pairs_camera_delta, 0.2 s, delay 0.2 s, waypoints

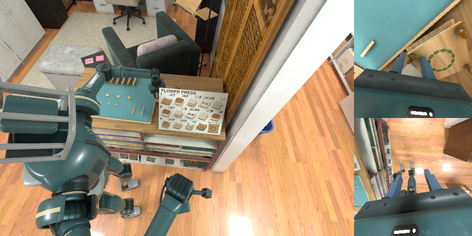R 6 294 651, -1 52 86, 20 84 -51, 58. L -138 -165 1292, -1 52 85, 88 -40 25, 40. Base. Camera 1952, 1 -52 -85

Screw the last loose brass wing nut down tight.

R: position x=+0 y=+0 z=+1 rotation rx=-0.2 ry=-0.1 rz=+0.1 | L: position x=+0 y=+1 z=+0 rotation rx=+0.6 ry=-26.8 rz=-43.8 | base forward=+0 left=+0 turn_left=+0.0
